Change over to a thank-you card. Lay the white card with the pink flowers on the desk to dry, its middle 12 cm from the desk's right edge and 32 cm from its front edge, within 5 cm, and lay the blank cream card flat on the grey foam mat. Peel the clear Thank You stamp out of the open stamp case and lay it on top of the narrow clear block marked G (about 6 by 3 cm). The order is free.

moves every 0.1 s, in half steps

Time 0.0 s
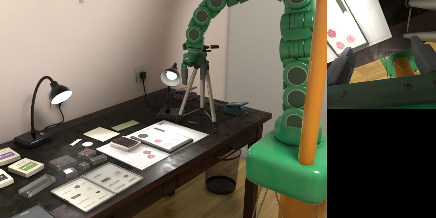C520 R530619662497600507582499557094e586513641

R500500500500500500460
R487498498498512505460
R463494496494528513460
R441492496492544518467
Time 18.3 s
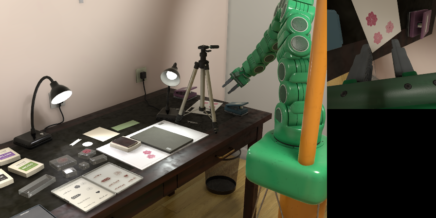C520 R583653741442574535437432538042e635546683

R505444394493488492540e474420428
R505446396493490492538e473424425
R505444394493490492500e468426418
R503446395493488492500e460428417
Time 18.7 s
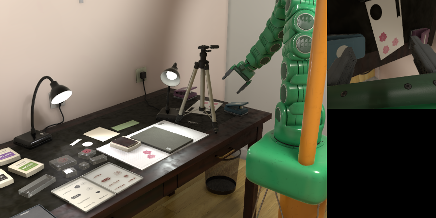C520 R584640718445578528430438536094e631529666

R499448390493486492500e452434413
R497450391493486492500e444438410
R494458388492484490500
R489462385492482488500
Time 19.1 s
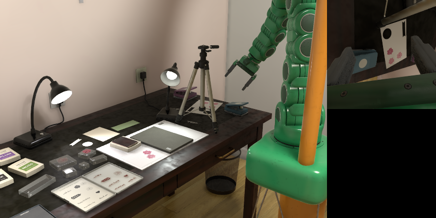C520 R583630694448583520423444531094e620515645

R482472385489478487500
R474484380486474486500
R463500384488470483500e402490429
R454516389487466481500
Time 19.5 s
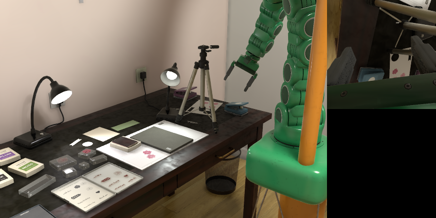C520 R578626668456590505413456520094e603510627

R450528403487466481500
R448538415487466481500
R444546422487466481500
R444550427489466483500e405536483
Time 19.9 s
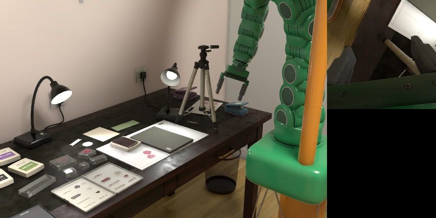C520 R567635649471595488404471501094e583514620

R443550431492466484500
R443550436496466482500
R444548439501468485500
R445546447506470487500
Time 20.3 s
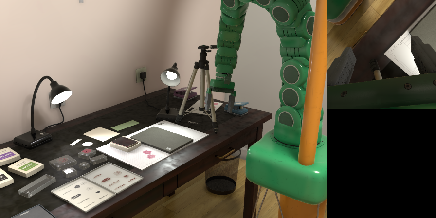C520 R554646635488597480404483477094e564522613

R445546454510472488500
R447544458514472491500
R443544461518472496500e441532436
R442544463520470497500e443534431
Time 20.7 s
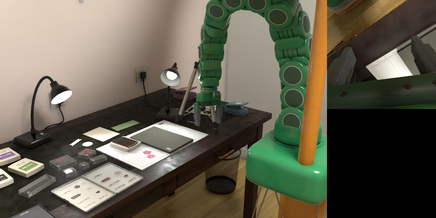C520 R542656625499599489411494455094e548530601

R435544460521468499500
R424546453518464504500
R429542455513466508500
R447532464509472507500
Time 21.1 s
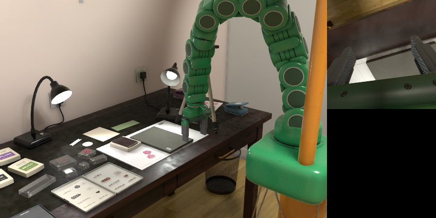C520 R528666617500600501423500436094e537537589

R467516478504482505500
R485506493501494504500
R496500499
hold
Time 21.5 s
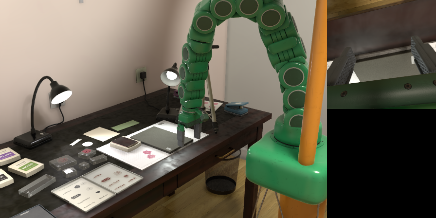C520 R522669613496600504430500428094e535538588

hold
R498514501497500499500
R494534502497500497500
R491540505497500497500
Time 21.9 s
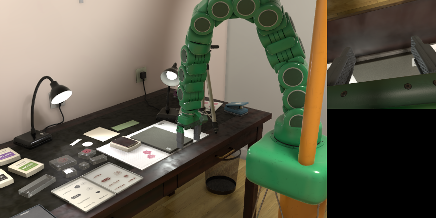C520 R522673613498600503430500428094e532541591

R486532509
R484518514499500498500
R485508516
R490502512
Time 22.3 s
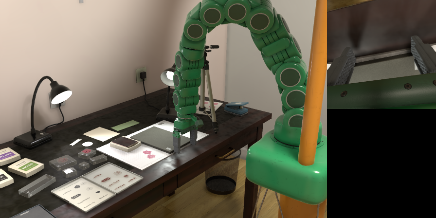C520 R518678616499600502431501428094e527546594

hold
R498498501
hold
hold
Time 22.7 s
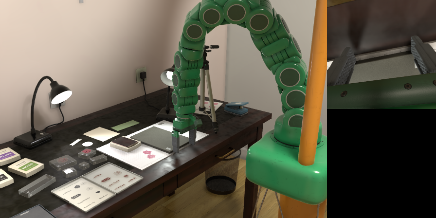C520 R518677616499600501430500428094e527546594

R494500506
R486500514
R481498518
R479498518
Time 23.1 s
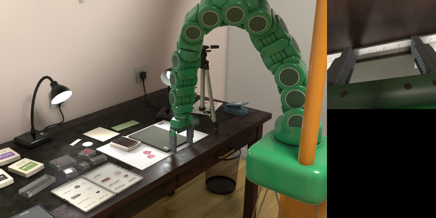C520 R514677619499600501431500428094e525547594

R481500519
R483500517e491508505
R487500511e494506502
Re498502501
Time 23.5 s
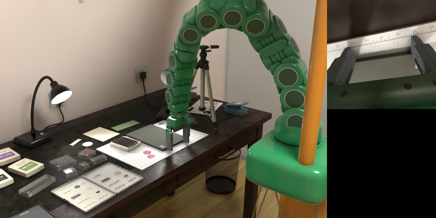C520 R511678622499600501430500428094e523548595

hold
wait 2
R500494500
R502470499
R500446500500498500500
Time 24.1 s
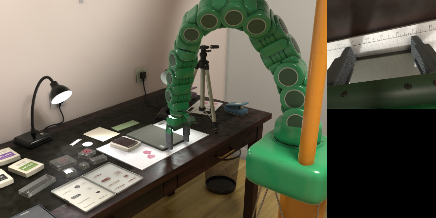C520 R511676622499600501430500428094e525546594

R482444509499490503500
R459456517499484503500
R430474531504480505500e482502498
R408490539507478508500
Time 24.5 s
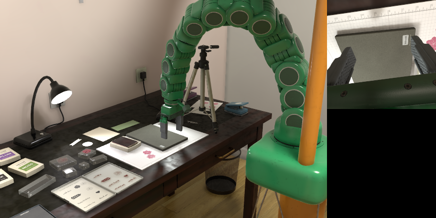C520 R502665626497600502439500421094e526542591

R393496545510478511500
R394494547511480513500
R391494546508486516500
R391496546506492517500
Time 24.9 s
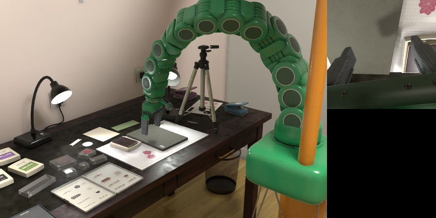C520 R479663636488599508451501413094e518546596

R392502547506496517500
R389508546505500520500
R390510548504504522500
R392514549506508521500
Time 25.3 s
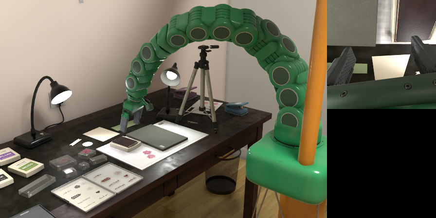C520 R455665646476596511451498413094e512554607

R393516551511514524500
R403516554515518524500
R430520547516518522500
R451516537518518519500
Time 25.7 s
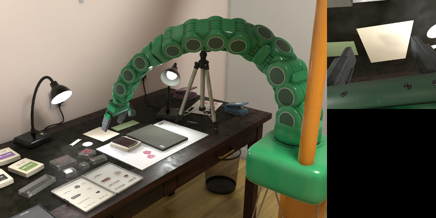C520 R435668657464590524441498419094e507566614

R477512519513512512500
R491504505
hold
hold
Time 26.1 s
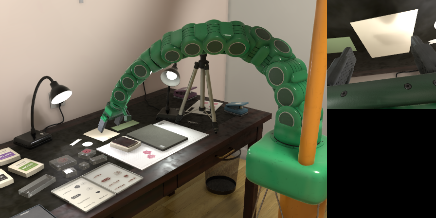C520 R432669659461587531437500422094e506569613

R489520506
R483542511
R484546510
R492540507
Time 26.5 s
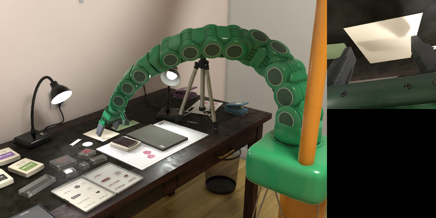C520 R429676660461587531437500422094e504576618

R497522503
hold
hold
R501508502502500499496
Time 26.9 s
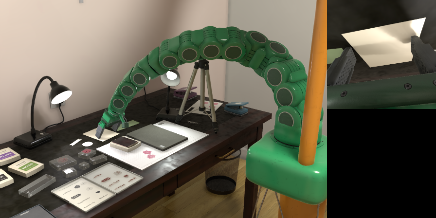C520 R429678661460586531437499422094e504577619

R500508500501500497490
hold
hold
R503508501
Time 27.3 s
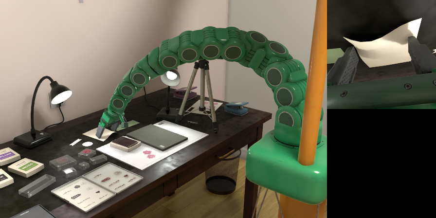C520 R428678660460587530437499422085e504577619

R502508499502500499493
hold
R502508499501500497500
hold
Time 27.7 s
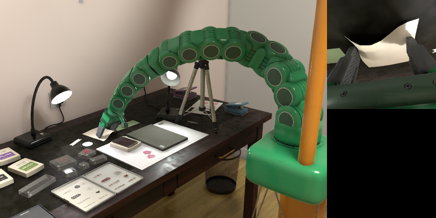C520 R428678660460586530438498422079e504577619

hold
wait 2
R500500500500500500500
hold
hold
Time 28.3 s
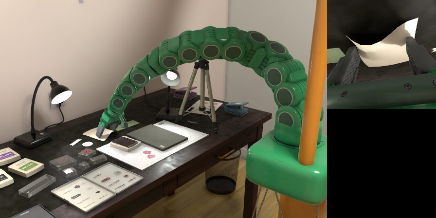C520 R428678660459586530438498422079e504577619

hold
hold
R504502501504500494500
R506504500509500490500
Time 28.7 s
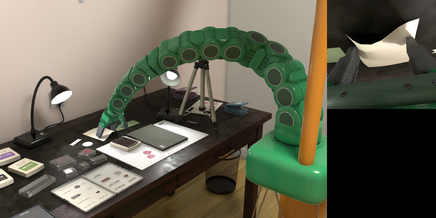C520 R428678660461587532438501422079e503577619

R504502499511500490500
R502500499513500489500
R502498499516500486500
R502494499519500482500
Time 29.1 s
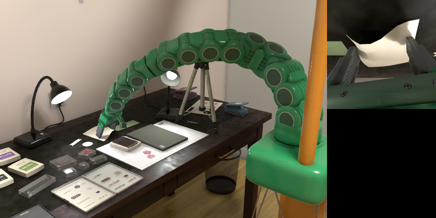C520 R428676660468586540438513423079e502578615

R502494499519500482500
R501496497520500484500
R499496498517500488500
R500498500512500492500
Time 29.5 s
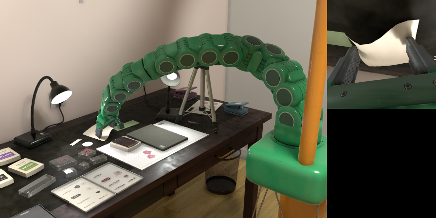C520 R428675659475583549440526425078e499581612

R503500501506500494500
hold
hold
R500500500500500500500
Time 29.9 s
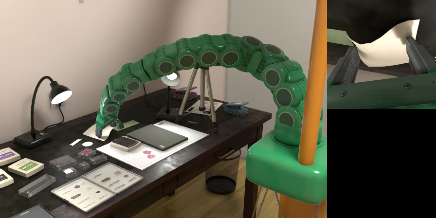C520 R428674659476583551440528425079e499581612

hold
hold
hold
hold
R515502501501510497500
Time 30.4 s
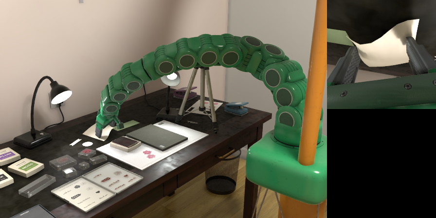C520 R428674659477583551439528426079e499581612

R529504503501520497500
R532504501502524499500
R535502502501524497500
R535502502503524497500
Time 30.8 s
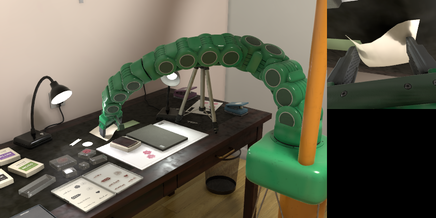C520 R435674660486583554427528438079e499581610

R533502503501524497500
R532502501501524497500
R535502502501524497500
R532502501501524497500
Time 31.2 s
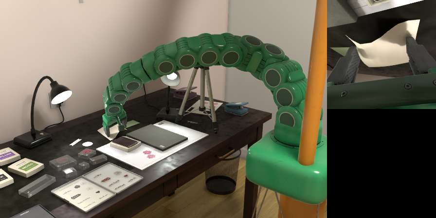C520 R441675660496583556417528452079e499580608

R532502499501526496500
R532502499501524496500
R532502499501524497500
R530502500501524497500
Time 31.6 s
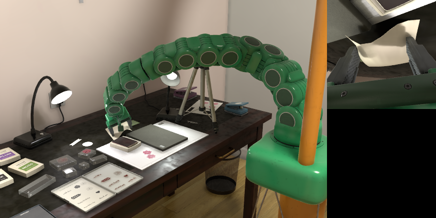C520 R447675660506583556410529467079e498580608

R527502499501522497500
R516502498
R506502500499504498500
hold
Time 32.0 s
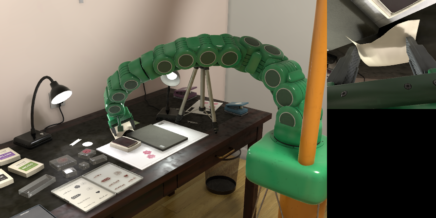C520 R450675660510583555408528474079e498580609

hold
R504504501499500503515
R509506501498500507500
R509504501498500505500
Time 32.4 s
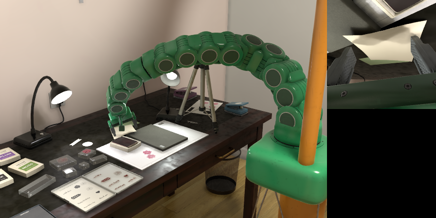C520 R451675660507584554407524474094e499578608

R502500499
R499476498
R497452497500498500460
R498454494496490506460
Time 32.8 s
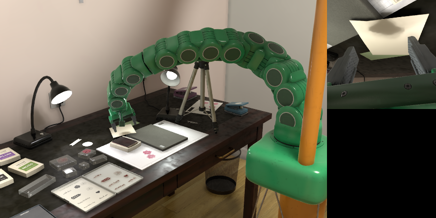C520 R451669660505584553407523472077e500574606

R501468496493482511460
R506478500493476515460
R507486495492474518460
R509494495492472518460e530468477
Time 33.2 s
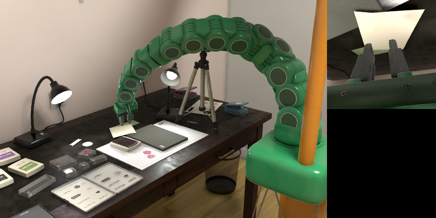C520 R452665659485587547412510454019e505563600

R513498493492472518500e528472488
R521506494493478515500e519472500
R529518492496488508500
R525518493
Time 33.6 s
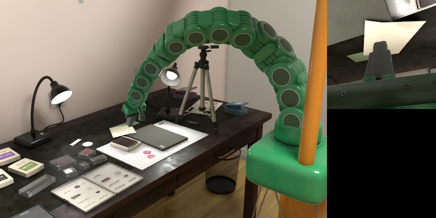C520 R457667658472587541418500442000e510558599

R509508497
R504502499500500500500
R503500501
hold
hold
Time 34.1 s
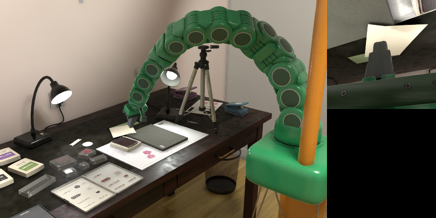C520 R457668657471587541418500442000e510558599

R506514498
R509528495
R509530495
R505524496
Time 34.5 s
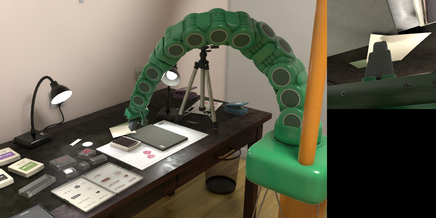C520 R459672656472587541418500442000e509561598

R501514497
R500504500
hold
hold
R506502500500496500500
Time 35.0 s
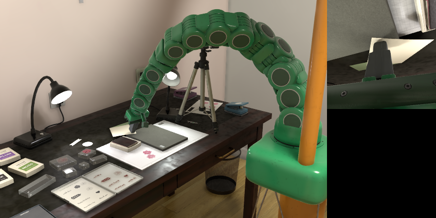C520 R459674656472587541418500442000e509563598

R516502496500494500500
R523502492500492500500
R526502491500490500500
R529502492500490500500
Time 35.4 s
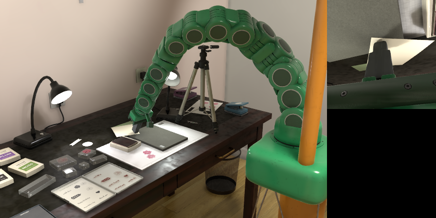C520 R464674655469586539422500437000e510559600

R524502491500490500500
R515502495
hold
R500504500499500498500
